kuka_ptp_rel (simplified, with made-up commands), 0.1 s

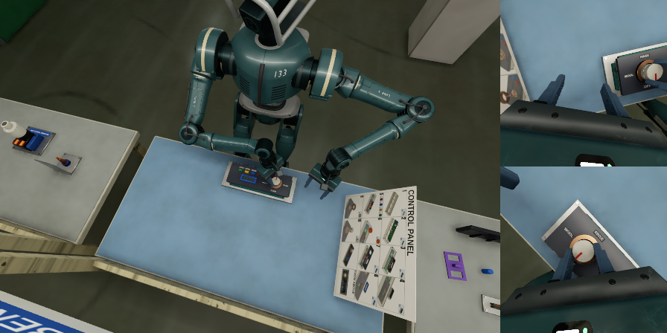R joints 58 6 -87 102 -135 77 36, 353 128 891, 21 33 -92, 86 -51 2, 37. L joints 56 83 -78 131 -117 59 28, 368 299 930, 32 -14 -94, -42 -91 -1, 68. Torso joints 452. Base. Camera 717 140 1873, -37 -13 -92, -27 96 -2

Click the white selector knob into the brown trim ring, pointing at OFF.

R: PTP_REL {A1 -0.14, A2 0.05, A3 -0.13, A4 -0.18, A5 -0.14, A6 -0.24, A7 -0.08}
R: GRIP(29.6)
L: PTP_REL {A1 0.02, A2 0.01, A3 0.01, A4 -0.02, A5 0.06, A6 0.01, A7 -0.04}
